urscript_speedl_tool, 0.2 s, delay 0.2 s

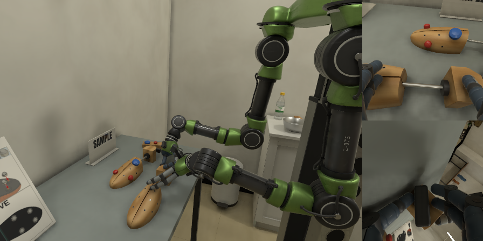R -18 515 865, 11 46 -88, 73 -64 -25, 24, tips 0 -21 145, 12 20 146, -12 20 146. L -57 466 741, -79 56 24, 30 1 95, 118, tips 0 69 145, 12 -67 147, -12 -67 147. Base. Camera 543, 2 32 95, 100 -5 0

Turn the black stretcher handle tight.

speedl(in_tool([0.019, 0.019, -0.053, 0.03, -0.06, 0.16]), a=5) # right
rq_move(98) # right
set_thumb([0.000, -0.096, -0.003]) # right
set_index([0.000, 0.084, 0.001]) # right
set_middle([0.000, 0.085, 0.001]) # right
speedl(in_tool([0.000, 0.000, 0.000, 0.00, 0.00, 0.00]), a=5) # left
rq_move(46) # left
set_thumb([0.000, 0.000, 0.000]) # left
set_index([0.000, 0.000, 0.000]) # left
set_middle([0.000, 0.000, 0.000]) # left
set_base([0.000, 0.000, 0.00])
